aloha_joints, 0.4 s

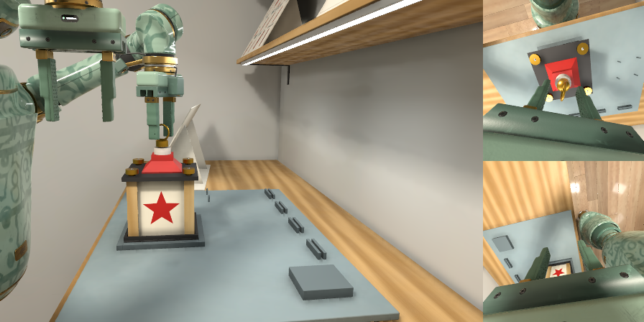R joints 144 64 -95 116 -114 145 90, 363 -302 292, 0 0 -100, -100 0 0, 55. L joints 128 12 -93 90 -100 114 15, 447 2 233, 0 0 -100, 43 90 0, 50. Torso joints 273. Base. Camera 487 -805 322, 16 97 -18, 99 -16 2
[2.227, 0.207, -1.621, 1.566, -1.754, 1.983, 0.258, 0.46, 2.514, 1.122, -1.663, 2.033, -1.995, 2.534, 1.564, 0.50, 0.273, 0.000, 0.000, 0.000]

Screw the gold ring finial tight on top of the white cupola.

[2.227, 0.210, -1.622, 1.566, -1.753, 1.983, 0.249, 0.00, 2.513, 1.121, -1.662, 2.032, -1.994, 2.533, 1.565, 0.50, 0.273, 0.000, 0.000, 0.000]
